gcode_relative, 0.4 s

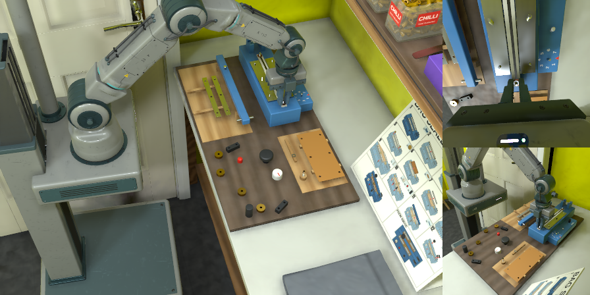R 623 60 97, 0 0 -100, 100 10 0, 11. Camera 217 -1179 1383, 11 64 -76, 98 -17 0

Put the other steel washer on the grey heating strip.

G91 G1 X-0.1 Y-0.3 Z4.1 A0.0 B0.0 C0.0 S25.8
